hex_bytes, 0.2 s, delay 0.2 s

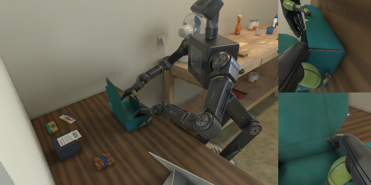R -137 707 1116, -8 64 -76, -99 -12 0, 96, tips 15 -23 117, 21 117 118, 4 117 119, -13 118 115, -29 114 95. L -67 754 947, -58 80 -17, 39 8 -92, 4, tips 14 -38 123, 21 -57 125, 4 -58 125, -12 -60 120, -28 -60 109. Base. Camera 778, -5 49 87, 100 10 0

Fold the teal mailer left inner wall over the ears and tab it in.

80080080080080080000080C7FA7F78008008007FC80F7FD8008008008008008007FB8007EF800800800FFF800800800800800800800800800800800800800800800800800800
